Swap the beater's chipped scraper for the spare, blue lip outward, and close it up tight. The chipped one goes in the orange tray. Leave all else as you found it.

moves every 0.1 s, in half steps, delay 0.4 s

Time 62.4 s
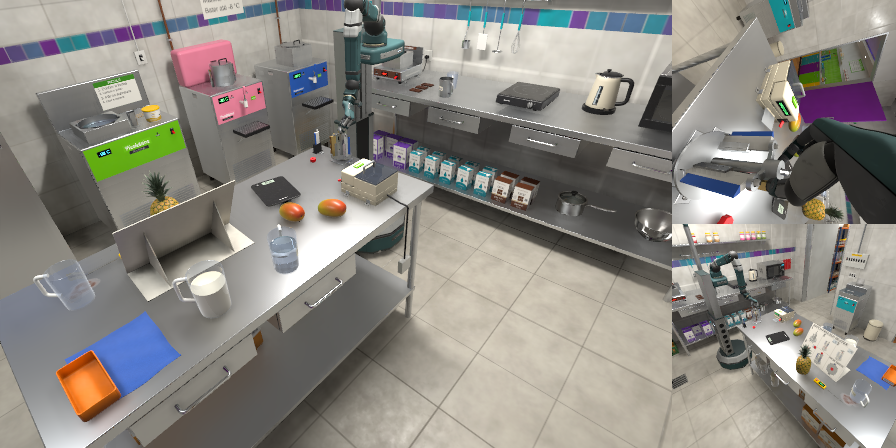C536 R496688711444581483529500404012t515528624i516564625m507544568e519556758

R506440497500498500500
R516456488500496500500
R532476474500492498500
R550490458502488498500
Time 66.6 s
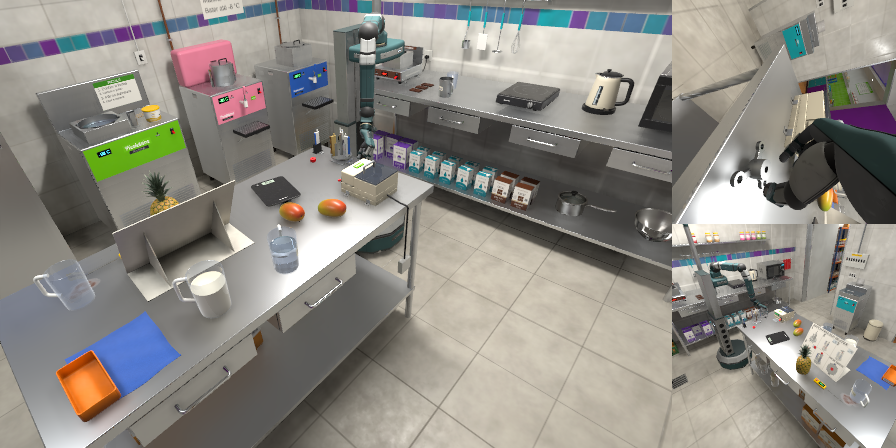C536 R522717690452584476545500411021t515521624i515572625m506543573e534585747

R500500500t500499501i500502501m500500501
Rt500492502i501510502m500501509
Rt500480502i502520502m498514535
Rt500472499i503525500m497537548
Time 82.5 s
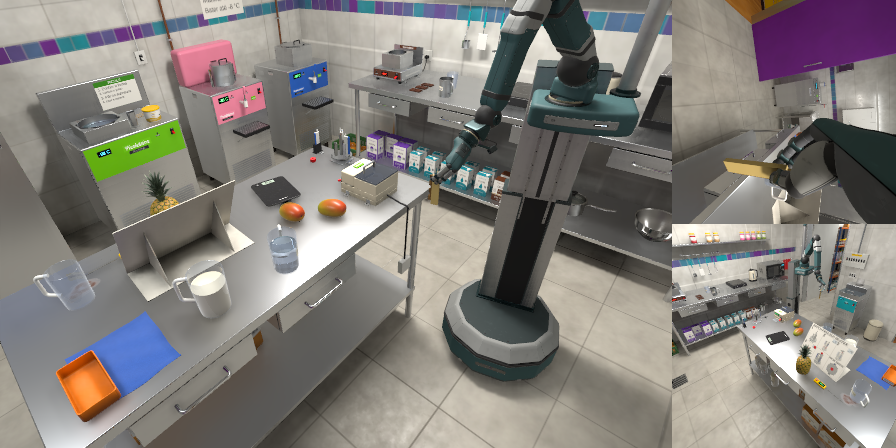C536 R574655523447581525457500410001t515538623i521554625m504554625e639527551

B526499491
B538499493
B539499496
B530499498
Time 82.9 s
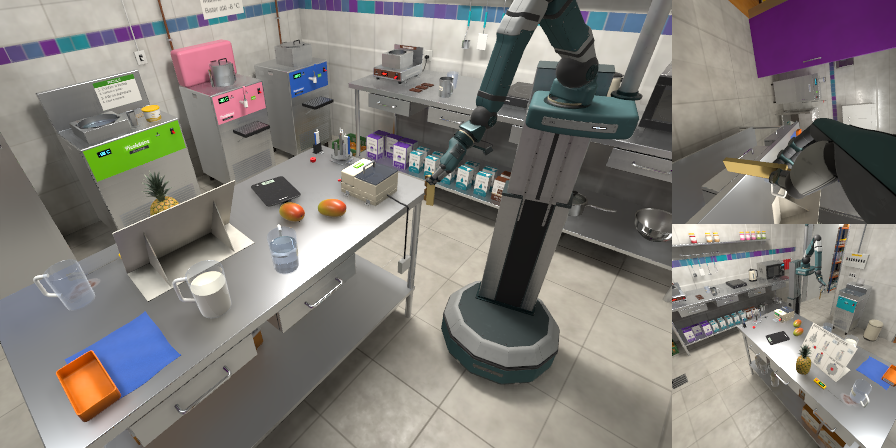C536 R571655522448581526455500411001t516537623i521553625m506554625e636527548

B514500503
hold
hold
hold
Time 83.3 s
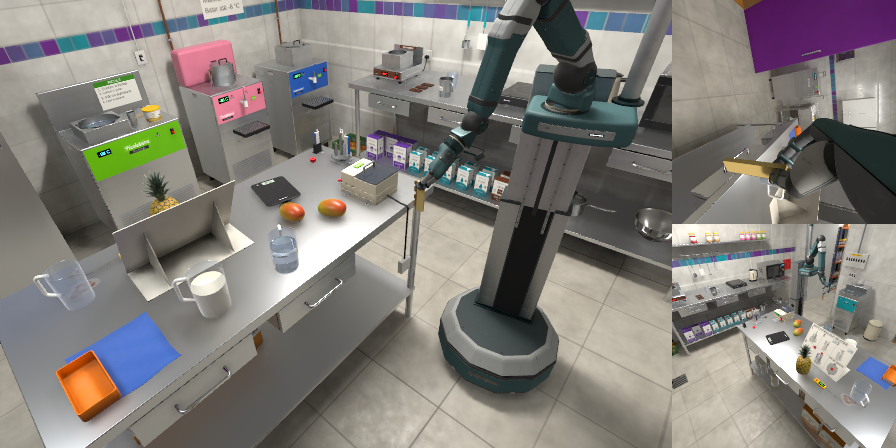C536 R560656512449581529451501413001t516537623i521553625m507554625e626527537

hold
hold
hold
hold
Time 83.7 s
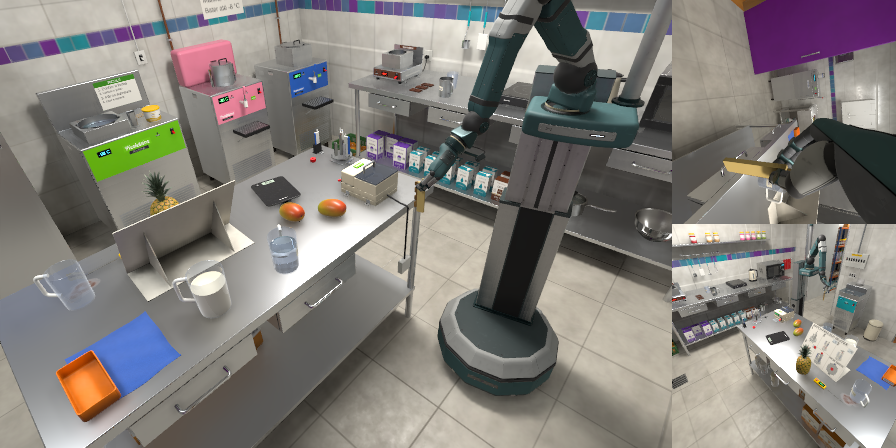C536 R561655511448581528452500412001t516537623i521553625m507554625e627527535

hold
hold
B501500500
B504500499
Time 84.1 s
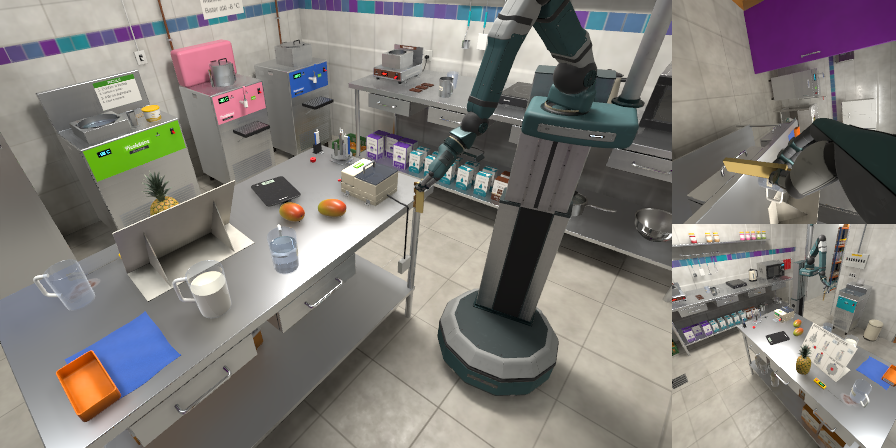C536 R561655512449581528452500412001t516537623i521553625m507554625e627527536

B509500498
B514500498
B519500498
B524500497
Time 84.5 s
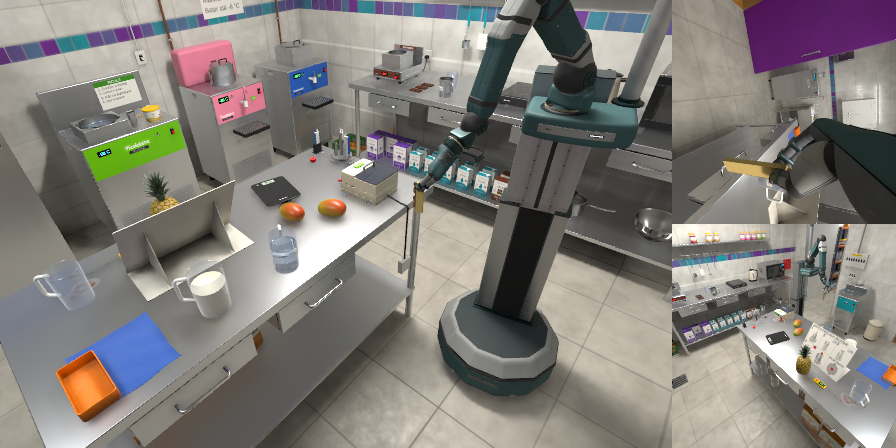C536 R561655512449581528452500412001t516537623i521553625m507554625e626527536

B528500496
B533500495
B537500494
B541500492
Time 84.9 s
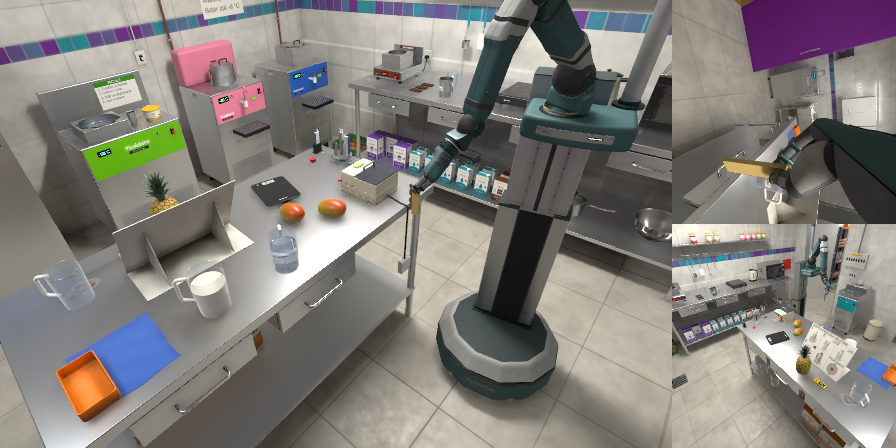C536 R555655507449581529450500413001t516537623i521553625m507554625e622527530

B545500490
B549500489
Rt506539477i498473484m498484491 B553500488
B556500486
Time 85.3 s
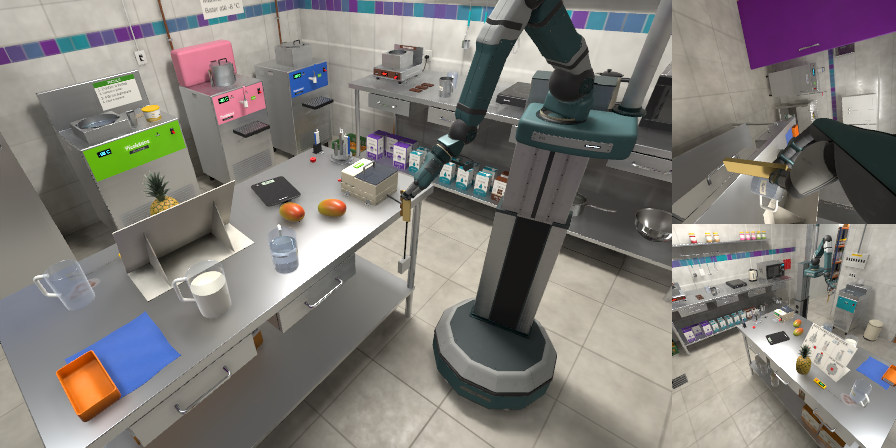C536 R547655498450581530448500414001t516537623i521553625m507554625e615527521

B560500484
B562499483
B565499482
B567499483
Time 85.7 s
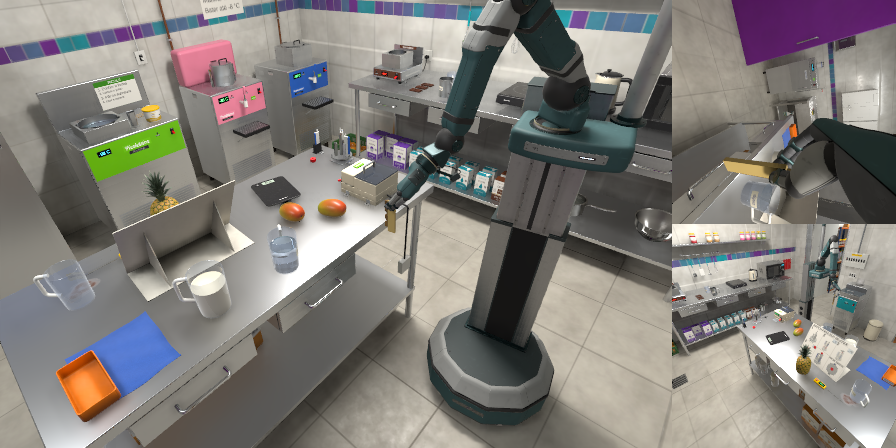C536 R534655485451581532445500416001t516537623i521554625m506554625e603527506

B569499483
B571499481
B573499481
B575499480
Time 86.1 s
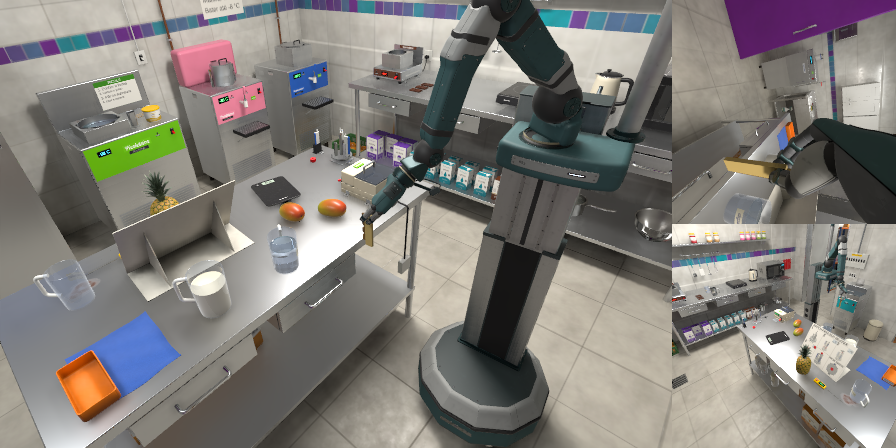C536 R513655467453581535441500419001t516537623i521554625m506554625e582527482

B575499480
B576499480
R500500502 B576499480
B576499479
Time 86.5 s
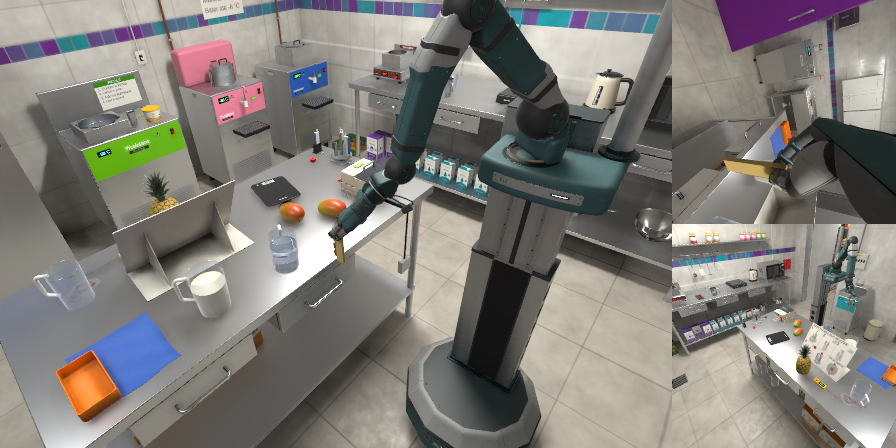C536 R491655450455581537436500423001t516537623i521554625m506554625e561527461

B575499480
B575499480
B574498480
B573498480
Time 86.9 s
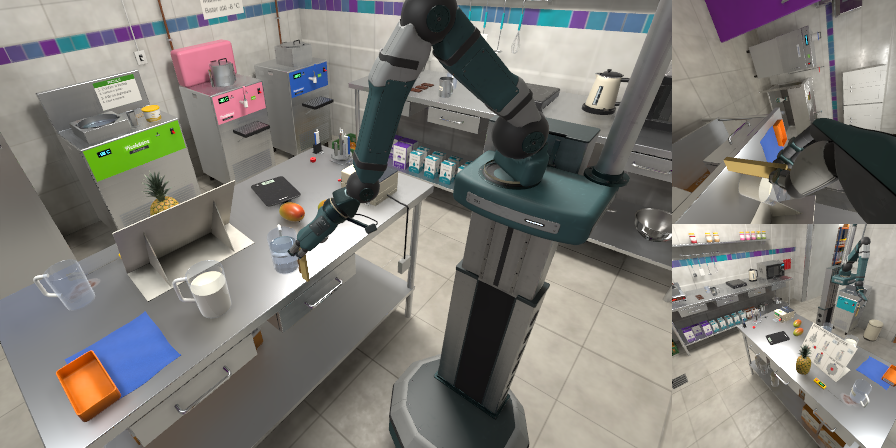C536 R471655436457581540432500426001t516537623i521554625m506554625e543527446

B571499483
B569499484
R502498500 B567499482
B564499483
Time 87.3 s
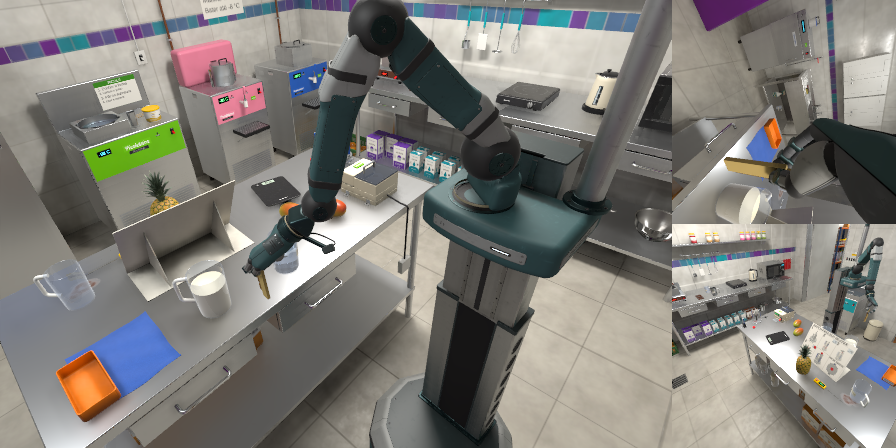C536 R446655422459581542428500431001t516537623i521554625m506554625e519527427

B562499484
B559499485
B556499486
B552499487
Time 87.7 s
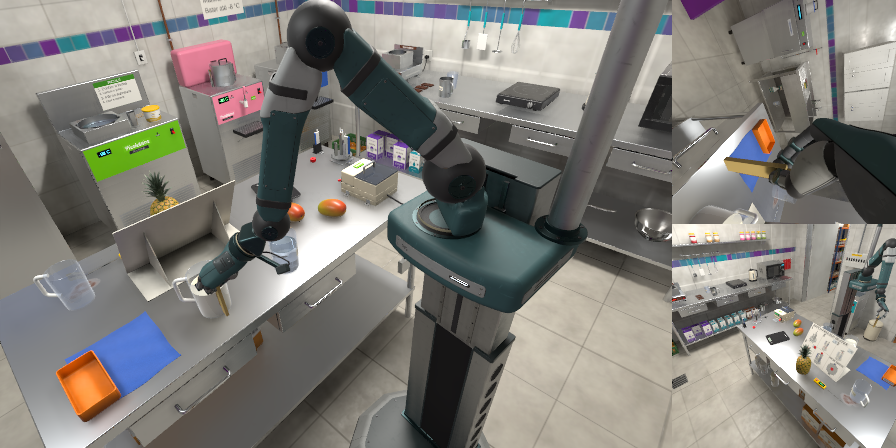C536 R421655407462581545424500435001t516537623i521554625m506554625e491527407

B549499487
B545499489
B541499490
B536499492
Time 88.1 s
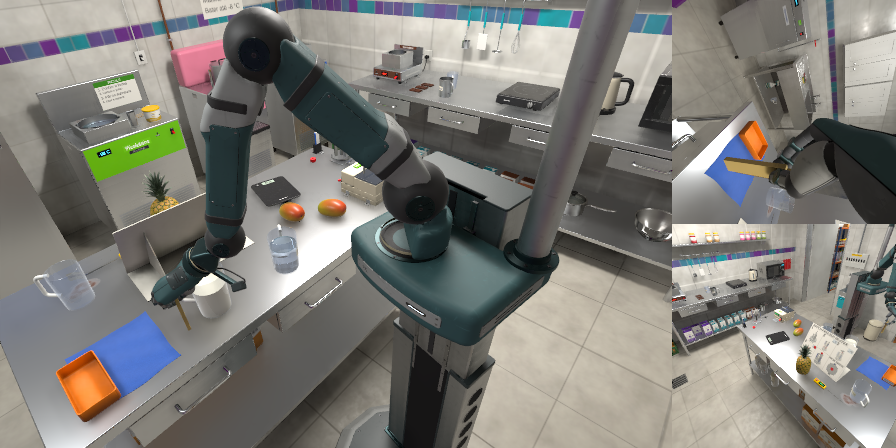C536 R404655399464581546422500438001t516537623i521554625m506554625e476527397

B532500493
B527500495
B522500494
B518500494
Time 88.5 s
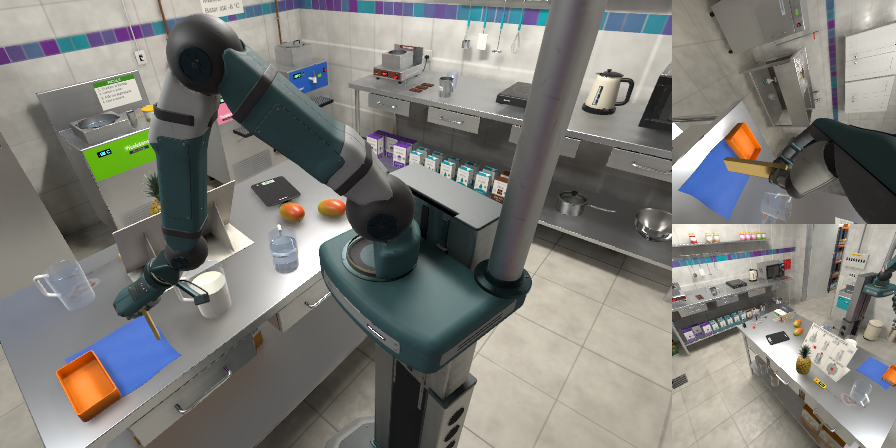C536 R388655393465581547419500441001t516537623i521554625m506554625e460527388

B513500496
B508500497
B504500498
hold
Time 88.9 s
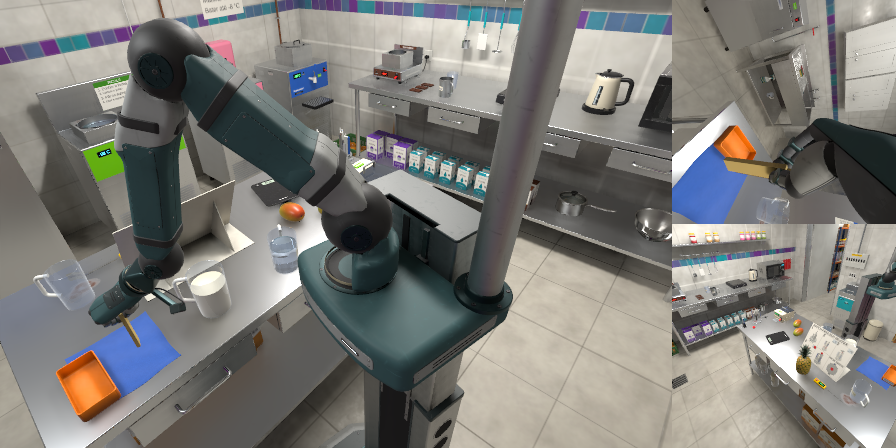C536 R379655389466581548418500442001t516537623i521554625m506554625e448527382

hold
hold
hold
R484516498513486496500
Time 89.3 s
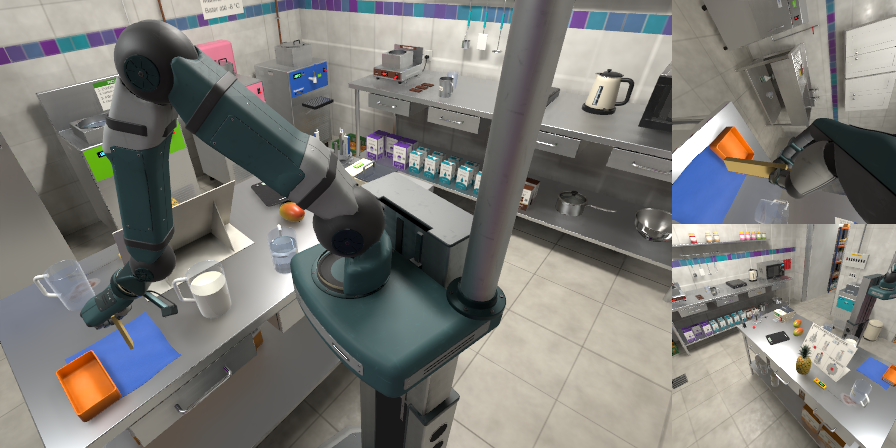C536 R377655388466581548418500443001t516537623i521554625m506554625e447527381

R470532498527474491500
R462542497534468488500
R460544497534464488500
R460544497534464488500
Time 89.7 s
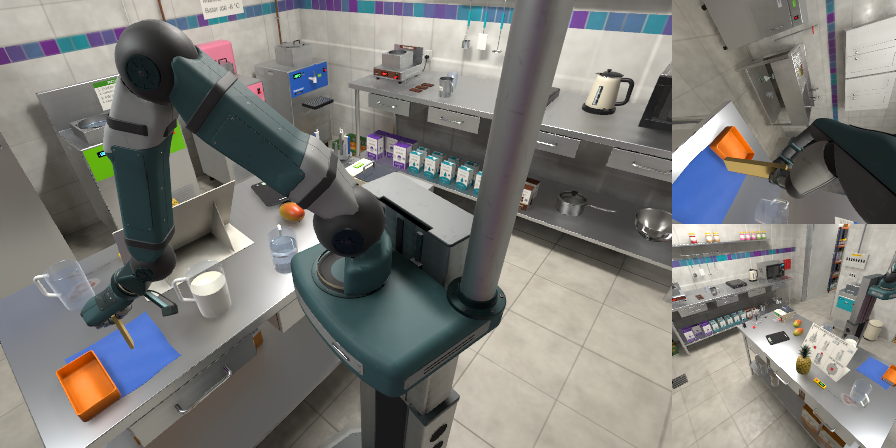C536 R376656388466580550420503440001t516537623i521554625m506554625e445528381

R462542497534464488500
R460542495532462488500
R460544497532462488500
R460544499532462490500
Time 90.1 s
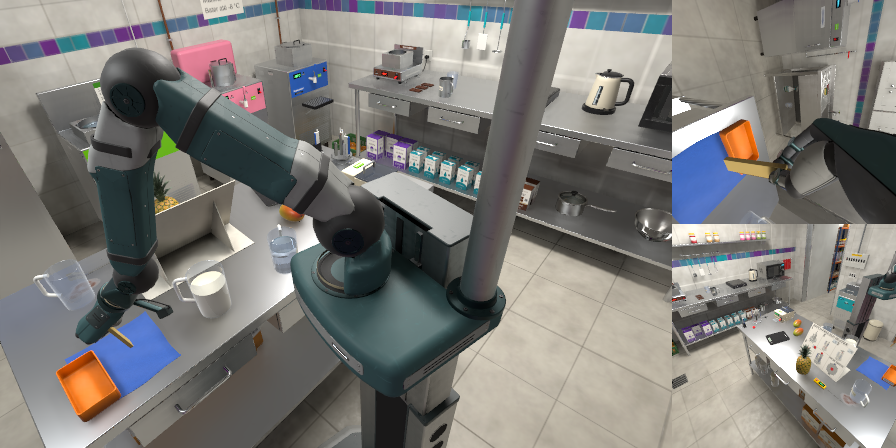C536 R368664389459571558436524427001t516537623i521554625m506554625e439535380

R460544499532462490500
R460544499530460488500
R462544499530460488500
R462544499528460489500
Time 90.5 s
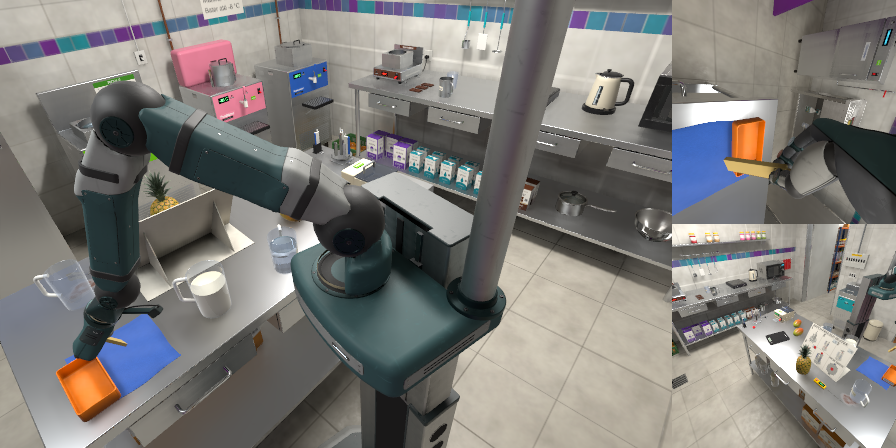C536 R358674389447559561465550421001t516537623i521554625m506554625e431547379

R460544499528460489500
R460544501528458489500
R459544503528458489500
R459544503526458487500
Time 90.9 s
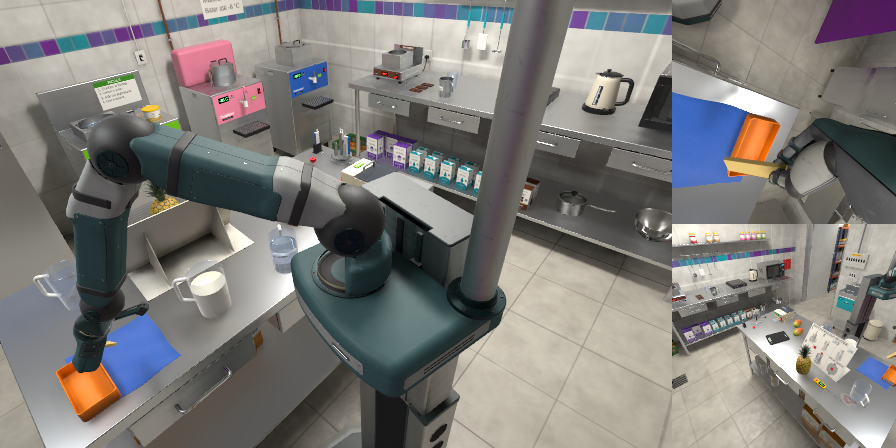C536 R349684389434551555493569428001t516537623i521554625m506554625e425558379

R459542503524458489500
R463538503521462491500
R469532502517468492500
R484518502509482495500
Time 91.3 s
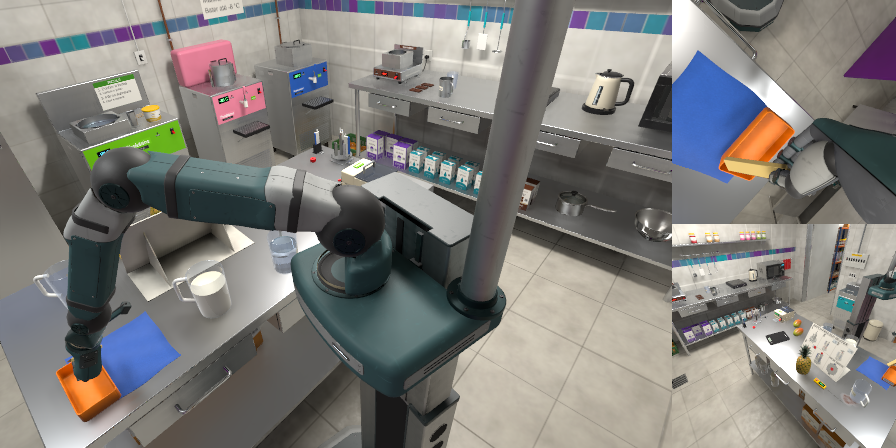C536 R340692389424548544517580442001t516537623i521554625m506554625e422568379

hold
R500498500500500500500
hold
R500504500
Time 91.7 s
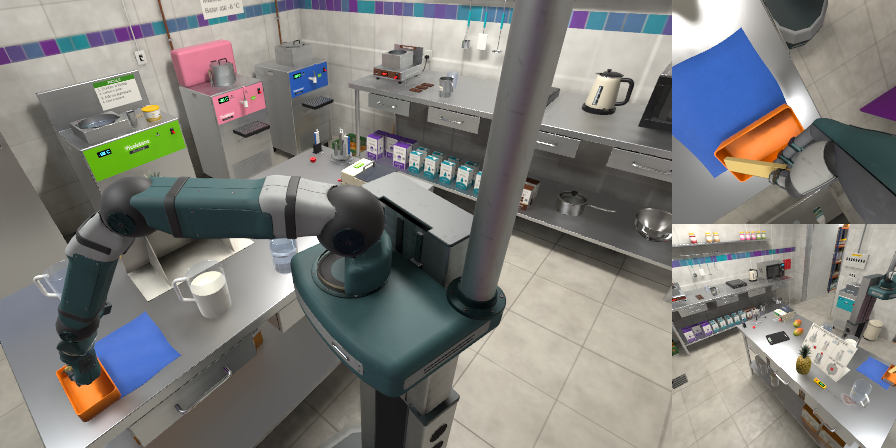C536 R333700389418548530536585461001t516537623i521554625m506554625e420580379

R500526500
R500546500
R500554500
R500552500
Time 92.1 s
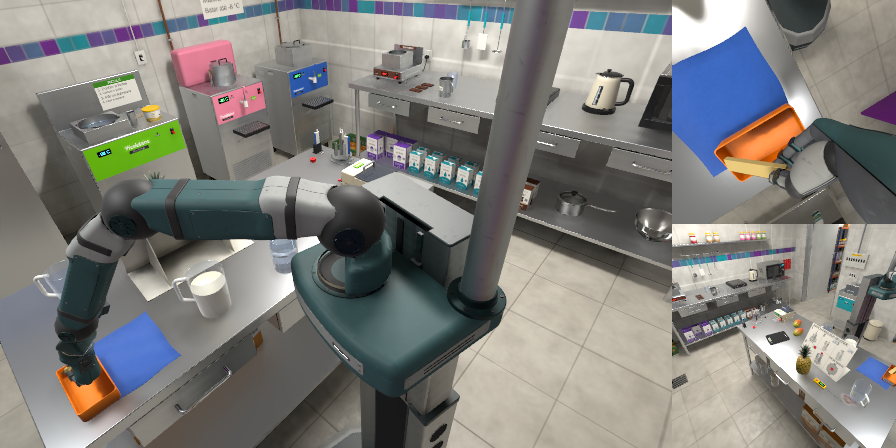C536 R332700389418548530536585462001t516537623i521554625m506554625e420581379

R500542500
R502530500
R502514500
hold
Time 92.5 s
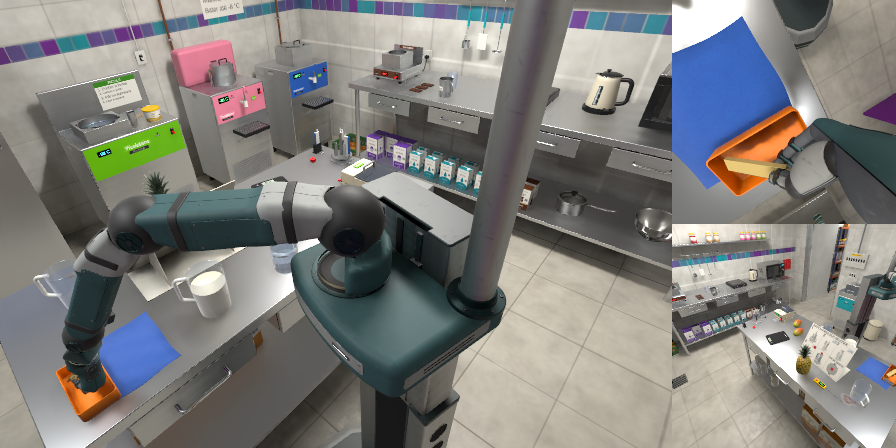C536 R332709389418549530536585462001t516537623i521554625m506554625e419589379

R498500500
hold
hold
Rt503530486i498479490m499487493
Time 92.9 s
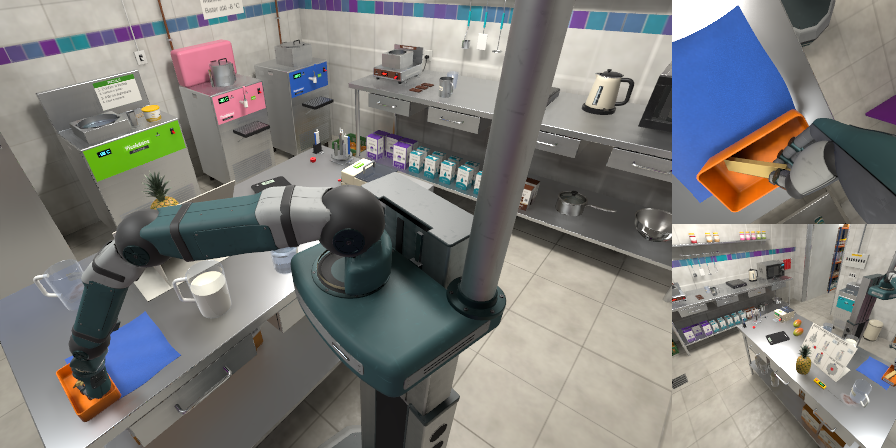C536 R333715389418548530536585462001t516537623i521554625m506554625e420596380

Rt501511496i499493497m499496498
Rt500499500i500501500m501501500
Rt500497500i500503500m503504500
Rt500495500i500504500m502505500
Rt499489500i500513500m501514500
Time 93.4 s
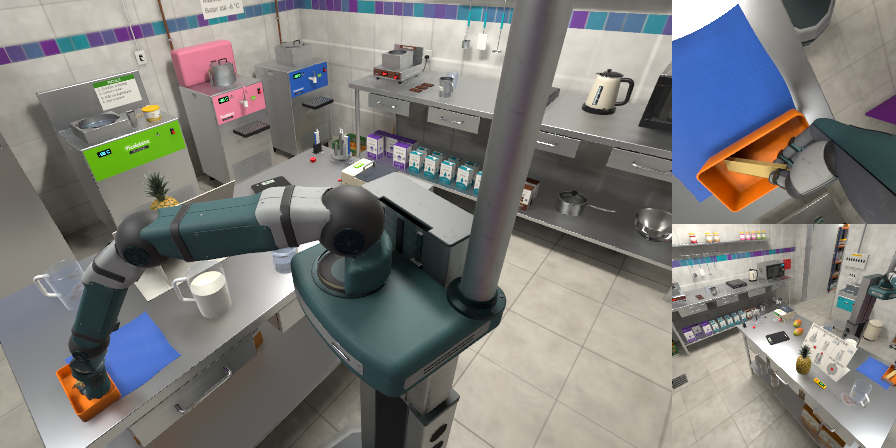C536 R332715389418548530536585462001t516537623i521554625m505553625e420596379

Rm499512500
Rt499494500i500508500m499508500
hold
Rm499500500
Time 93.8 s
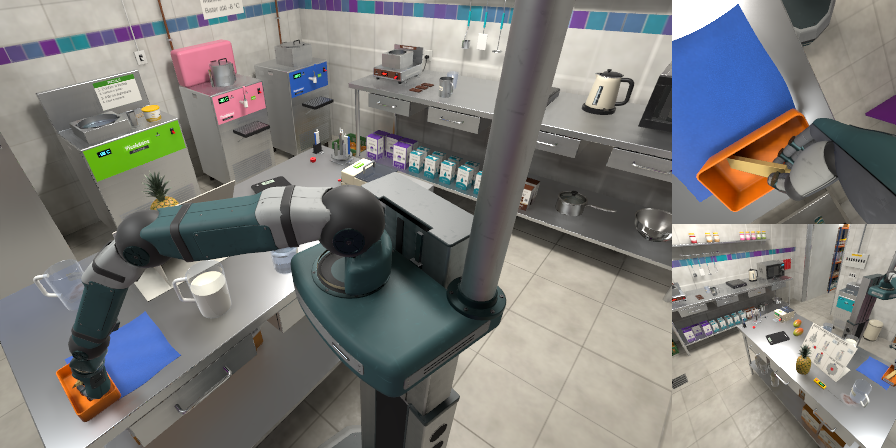C536 R332715389418548530536585462008t516534624i521557625m506557625e420596379

hold
Rt500500501
R502498498
R513492496500498500500
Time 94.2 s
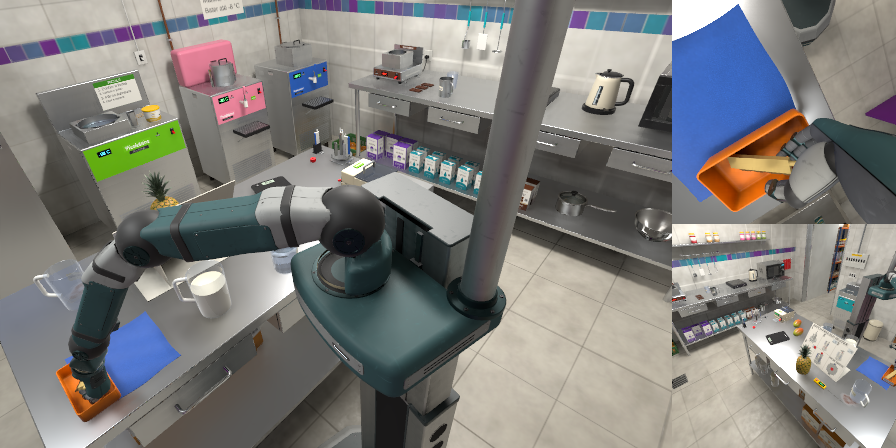C536 R332715389418548530536585462028t515525624i521568625m504568625e420596379

R521482493
R523464493
R517448494
R508440497
R502444500
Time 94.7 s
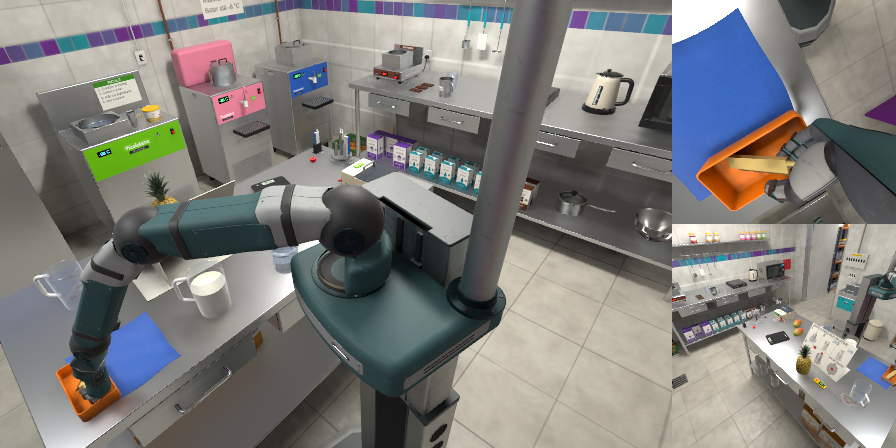C536 R334714388418548529536585462028t515525625i521568625m504568625e420594379

R498464500
hold
R500500500
hold
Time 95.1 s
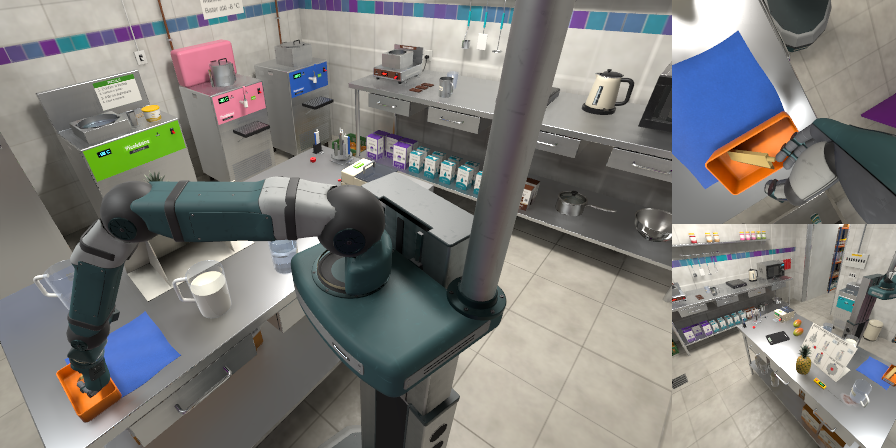C536 R337703387417548529536585462028t515525625i521568625m504568625e420582379

hold
R500480500
R500448500
R500420500
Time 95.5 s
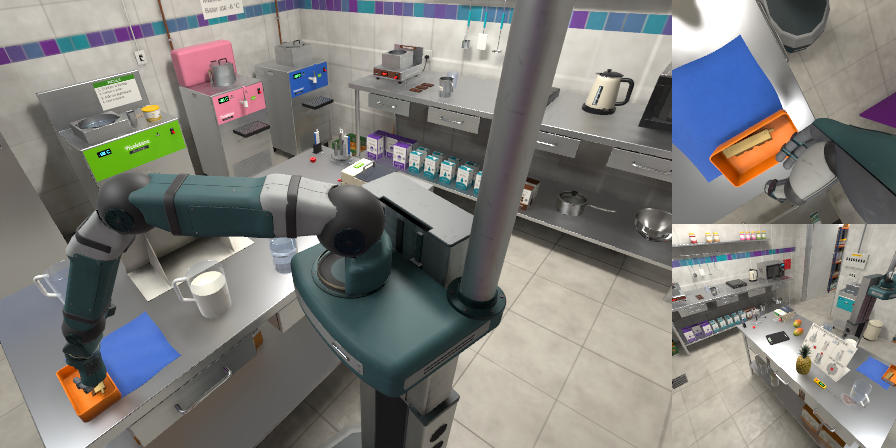C536 R337700387418548529536585462028t515525625i521568625m504568625e420578379

R500404500
R501404506500502500500
R504416513498506500500
R511438526494516501500
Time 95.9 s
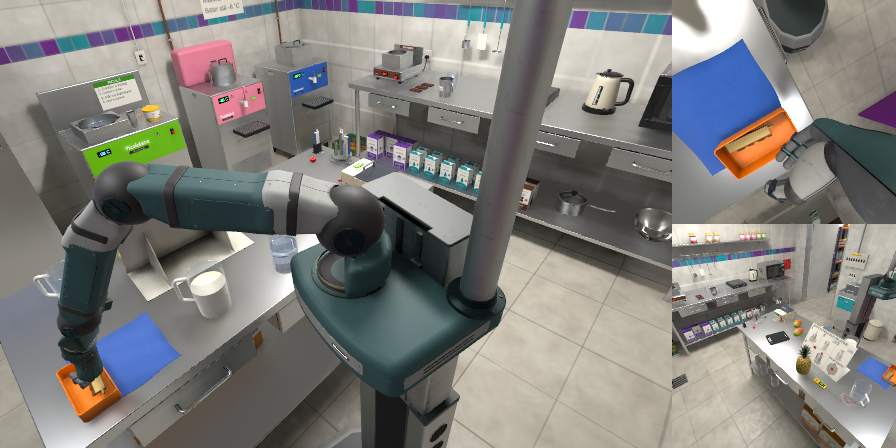C536 R337692387417548529536585462028t515525625i521568625m504568625e421573379

R519460541489528505500
R527478558485538506500
R531492571483544506500
R535498577481550508500
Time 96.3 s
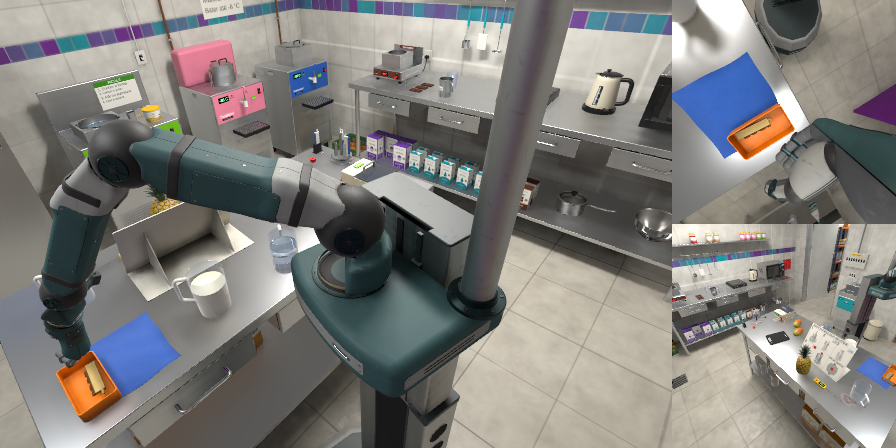C536 R338673388418548531535585460028t515525625i521568625m504568625e426557379

R537500577481552510500
R537500577481550510500
R537500577481550510500
R539498575481550510500
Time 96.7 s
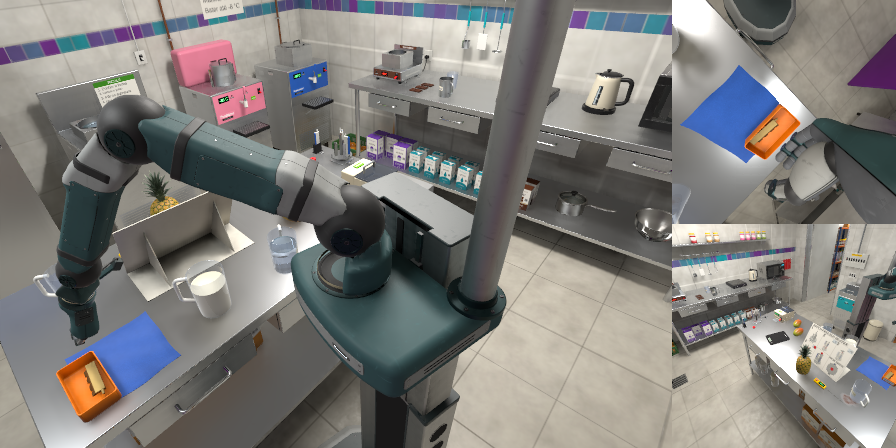C536 R345669404430550551513579441028t515525625i521568625m504568625e430550386

R541498572480550512500
R546498568480550512500
R550500567480550512500
R550498565480550514500
